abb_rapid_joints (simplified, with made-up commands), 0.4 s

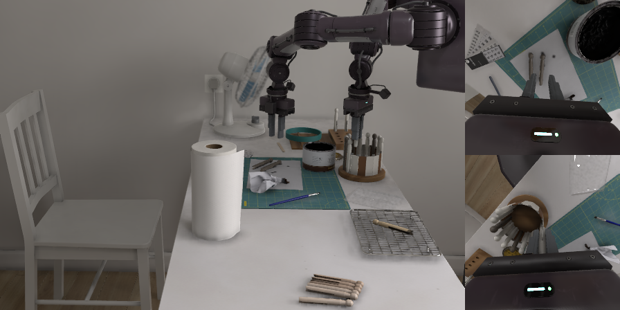R joints 103 -4 -116 107 -61 5 20, 318 61 146, 0 0 -100, 0 100 0, 12. L joints 87 15 -108 60 -72 7 44, 583 111 116, 0 0 -100, -100 6 0, 25. Torso joints 759. Base. Camera -503 1811 687, 57 -76 -31, -80 -60 0
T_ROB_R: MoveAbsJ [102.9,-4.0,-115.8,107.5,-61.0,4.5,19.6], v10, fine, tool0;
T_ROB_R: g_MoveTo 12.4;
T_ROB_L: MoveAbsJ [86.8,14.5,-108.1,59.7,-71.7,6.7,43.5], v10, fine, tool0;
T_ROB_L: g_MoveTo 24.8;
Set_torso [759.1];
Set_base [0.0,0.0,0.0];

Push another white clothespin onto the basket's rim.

T_ROB_R: MoveAbsJ [98.7,-5.4,-119.7,104.5,-58.4,1.0,17.8], v100, fine, tool0;
T_ROB_R: g_MoveTo 0.0;
T_ROB_L: MoveAbsJ [86.8,14.5,-108.1,59.6,-71.7,6.7,43.5], v10, fine, tool0;
Set_base [0.2,0.1,0.0];
